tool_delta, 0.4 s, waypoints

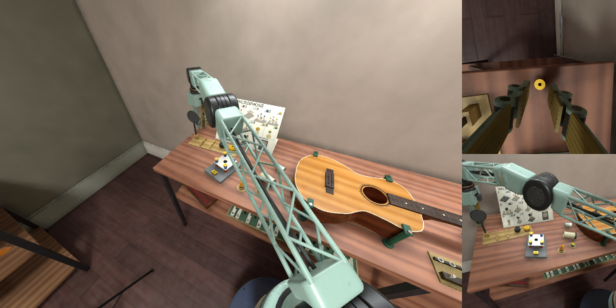R -218 607 1009, 0 100 0, 61 0 79, 34. Base. Head -5 42. Camera 653, 0 67 74, 100 0 0

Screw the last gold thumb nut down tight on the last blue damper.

R500500520500500500499 B500500500 E501500
